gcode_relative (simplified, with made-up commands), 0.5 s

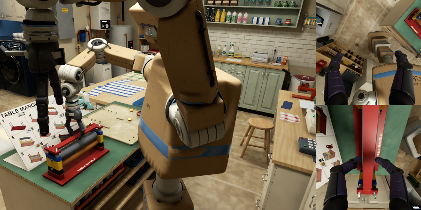R 389 -302 163, -1 -1 -100, -77 64 0, 32, tips 0 -24 146, 0 24 147. L 340 231 521, 0 0 -100, 0 -100 0, 126, tips 0 75 146, 0 -74 147. Base. Camera 219 705 725, -20 -90 -38, -98 20 4

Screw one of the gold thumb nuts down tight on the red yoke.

T1 G91 G1 X0.4 Y0.0 Z11.0 A0.0 B0.0 C0.0 S40.4
T1 M100 (index) 0.0 -1.1 -1.0
